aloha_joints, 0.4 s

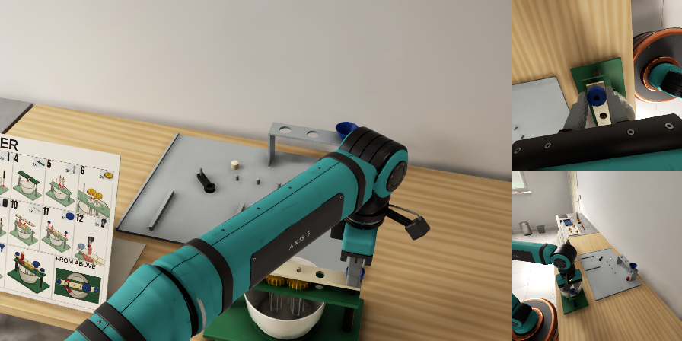R joints 24 -11 104 0 87 -120, 504 -198 1025, 0 0 -100, -100 -10 0, 29. Base. Camera -219 -282 1801, 74 26 -62, 33 -94 0
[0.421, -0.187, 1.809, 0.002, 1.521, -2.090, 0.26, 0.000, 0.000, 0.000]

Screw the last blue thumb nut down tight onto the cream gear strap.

[0.421, -0.188, 1.817, 0.002, 1.512, -2.089, 0.22, 0.000, 0.000, 0.000]
